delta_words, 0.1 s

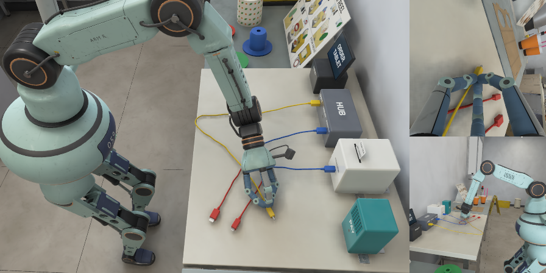R 123 792 410, 18 56 -81, -79 -41 -46, 0, tips 0 -9 145, 7 4 143, -7 4 144. Base. Camera 812, -4 78 63, 100 5 0

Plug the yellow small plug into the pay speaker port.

R right 2 near 3 tipnear 4 ccw 1 tipright 1 close 1t500503499i496498499m505497498
